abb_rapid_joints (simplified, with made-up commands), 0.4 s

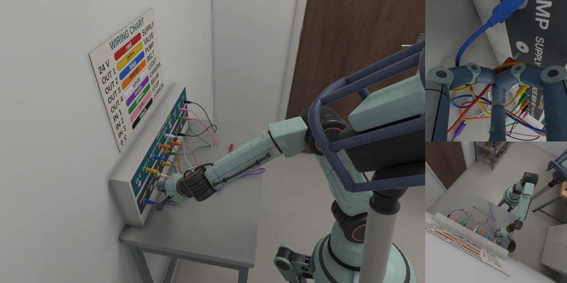R joints -30 11 101 -68 41 116, 576 170 74, 70 -21 -69, 49 -57 67, 2, tips 0 -9 134, 7 3 127, -6 8 135. Torso joints 89. Base. Camera 131 664 829, 35 -68 -64, -89 -45 -2
MoveAbsJ [-30.3,10.7,101.4,-67.7,40.5,116.4], v10, fine, tool0;
g_MoveTo 2.1;
Set_thumb [0.0,-9.5,134.4];
Set_index [7.2,3.5,127.2];
Set_middle [-6.1,7.5,134.7];
Set_torso [89.2];
Set_base [0.0,0.0,0.0];

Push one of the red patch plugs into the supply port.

MoveAbsJ [-31.4,15.4,91.3,-55.6,51.9,108.2], v150, fine, tool0;
g_MoveTo 0.0;
Set_thumb [0.0,-0.7,127.9];
Set_index [5.2,2.4,127.1];
Set_middle [4.9,-2.5,124.7];
Set_base [0.1,0.0,0.0];
